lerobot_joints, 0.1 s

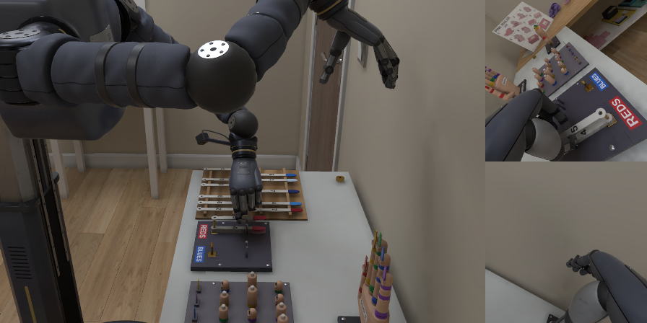R joints 93 21 -70 90 -122 95 -119, 608 -50 425, 0 0 -100, 100 0 0, 96, tips 15 -12 123, 21 106 124, 4 106 125, -13 107 122, -28 104 102. L joints 37 41 -71 109 67 -47 -33, 384 38 53, 4 -8 -100, -5 100 -8, 2, tips 15 -34 124, 16 -58 126, 7 -44 72, -10 -40 64, -21 -40 57. Torso joints 770. Camera 449 -951 699, -5 89 -45, 100 6 0
{"right_j1.pos": 92.8, "right_j2.pos": 21.5, "right_j3.pos": -69.7, "right_j4.pos": 89.9, "right_j5.pos": -121.7, "right_j6.pos": 95.3, "right_j7.pos": -118.8, "right_grip.pos": 100, "right_thumb_x.pos": 15.0, "right_thumb_y.pos": -12.0, "right_thumb_z.pos": 123.1, "right_index_x.pos": 21.1, "right_index_y.pos": 105.6, "right_index_z.pos": 124.2, "right_middle_x.pos": 4.0, "right_middle_y.pos": 106.3, "right_middle_z.pos": 125.3, "right_ring_x.pos": -12.5, "right_ring_y.pos": 106.7, "right_ring_z.pos": 121.6, "right_little_x.pos": -28.1, "right_little_y.pos": 104.3, "right_little_z.pos": 102.2, "left_j1.pos": 36.6, "left_j2.pos": 40.6, "left_j3.pos": -70.5, "left_j4.pos": 109.0, "left_j5.pos": 66.8, "left_j6.pos": -47.4, "left_j7.pos": -32.6, "left_grip.pos": 2, "left_thumb_x.pos": 14.8, "left_thumb_y.pos": -33.5, "left_thumb_z.pos": 124.4, "left_index_x.pos": 15.7, "left_index_y.pos": -57.8, "left_index_z.pos": 125.9, "left_middle_x.pos": 6.5, "left_middle_y.pos": -44.0, "left_middle_z.pos": 71.8, "left_ring_x.pos": -9.7, "left_ring_y.pos": -40.2, "left_ring_z.pos": 64.1, "left_little_x.pos": -21.3, "left_little_y.pos": -39.6, "left_little_z.pos": 57.2, "t1.pos": 770.2}

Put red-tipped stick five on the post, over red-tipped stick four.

{"right_j1.pos": 92.8, "right_j2.pos": 21.5, "right_j3.pos": -69.7, "right_j4.pos": 89.9, "right_j5.pos": -121.7, "right_j6.pos": 95.4, "right_j7.pos": -118.8, "right_grip.pos": 100, "right_thumb_x.pos": 14.9, "right_thumb_y.pos": -12.0, "right_thumb_z.pos": 123.1, "right_index_x.pos": 21.1, "right_index_y.pos": 105.6, "right_index_z.pos": 124.2, "right_middle_x.pos": 3.9, "right_middle_y.pos": 106.3, "right_middle_z.pos": 125.3, "right_ring_x.pos": -12.6, "right_ring_y.pos": 106.7, "right_ring_z.pos": 121.6, "right_little_x.pos": -28.2, "right_little_y.pos": 104.3, "right_little_z.pos": 102.2, "left_j1.pos": 36.4, "left_j2.pos": 40.7, "left_j3.pos": -70.4, "left_j4.pos": 109.0, "left_j5.pos": 66.9, "left_j6.pos": -47.0, "left_j7.pos": -32.7, "left_grip.pos": 0, "left_thumb_x.pos": 15.0, "left_thumb_y.pos": -35.9, "left_thumb_z.pos": 124.4, "left_index_x.pos": 16.3, "left_index_y.pos": -55.6, "left_index_z.pos": 125.8, "left_middle_x.pos": 6.5, "left_middle_y.pos": -43.9, "left_middle_z.pos": 71.6, "left_ring_x.pos": -9.8, "left_ring_y.pos": -40.3, "left_ring_z.pos": 64.5, "left_little_x.pos": -21.1, "left_little_y.pos": -39.5, "left_little_z.pos": 57.0, "t1.pos": 770.1}
